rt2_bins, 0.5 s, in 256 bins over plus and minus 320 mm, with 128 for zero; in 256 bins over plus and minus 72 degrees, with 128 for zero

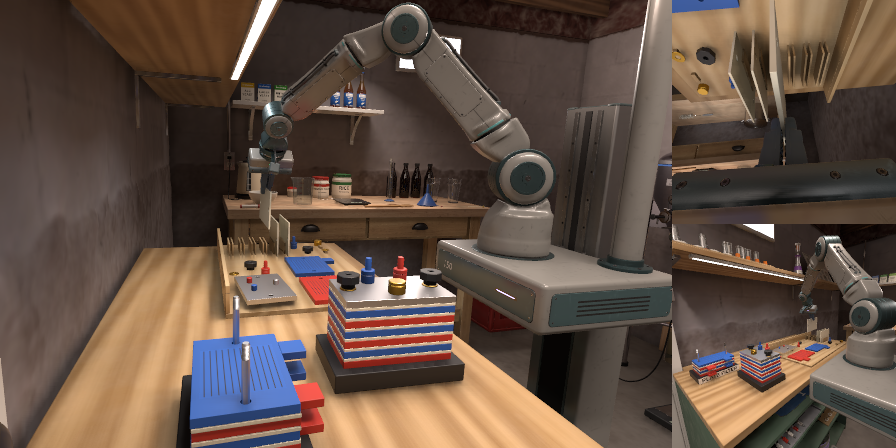R 540 -425 1068, 5 -60 -80, 100 5 3, 3. Base. Camera 680 756 1180, -28 -95 -17, -96 27 4

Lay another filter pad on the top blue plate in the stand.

0 131 181 139 122 119 130 254 128 128 128
